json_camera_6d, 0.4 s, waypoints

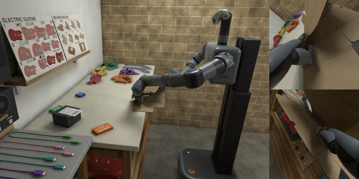R 212 41 1672, -22 94 26, -88 -7 -48, 25, tips 57 103 74, 33 143 97, 6 146 108, -22 142 100. L 27 124 1416, -4 91 41, 6 41 -91, 56, tips 35 -82 89, 35 -154 78, 6 -155 99, -22 -146 95. Base. Camera 1465, 2 -93 -37
{"right": {"position": [0.212, 0.041, 1.672], "rotation": [0.428, 0.331, -0.841, -0.876, -0.075, -0.476], "gripper": 0.025, "thumb": [0.057, 0.103, 0.074], "index": [0.033, 0.143, 0.097], "middle": [0.006, 0.146, 0.108], "ring": [-0.022, 0.142, 0.100]}, "left": {"position": [0.027, 0.124, 1.416], "rotation": [0.998, 0.008, 0.068, 0.058, 0.410, -0.910], "gripper": 0.056, "thumb": [0.035, -0.082, 0.089], "index": [0.035, -0.154, 0.078], "middle": [0.006, -0.155, 0.099], "ring": [-0.022, -0.146, 0.095]}, "base": [0.000, 0.000, 0.000]}

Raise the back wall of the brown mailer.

{"right": {"position": [0.224, 0.009, 1.751], "rotation": [0.412, 0.334, -0.848, -0.888, -0.064, -0.456], "gripper": 0.027, "thumb": [0.058, 0.103, 0.074], "index": [0.033, 0.143, 0.097], "middle": [0.006, 0.152, 0.103], "ring": [-0.022, 0.145, 0.097]}, "left": {"position": [0.032, 0.140, 1.421], "rotation": [0.999, 0.013, 0.037, 0.031, 0.321, -0.947], "gripper": 0.042, "thumb": [0.035, -0.082, 0.090], "index": [0.034, -0.146, 0.092], "middle": [0.006, -0.143, 0.111], "ring": [-0.022, -0.144, 0.097]}, "base": [0.000, 0.000, 0.000]}
